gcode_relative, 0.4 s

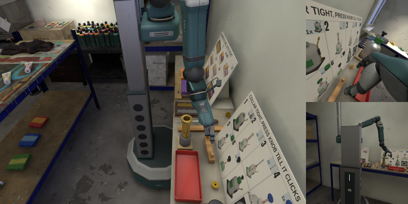R 233 -503 166, 25 0 -97, -4 -100 -1, 47, tips 15 4 125, 15 88 126, 6 44 74. Base. Camera 56 -996 735, -5 77 -64, 100 2 -6

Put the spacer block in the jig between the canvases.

G91 G1 X13.9 Y-19.0 Z-65.2 A0.1 B-0.1 C1.0 S23.4
M100 (thumb) 0.2 12.8 0.6
M100 (index) 0.3 -13.5 0.3
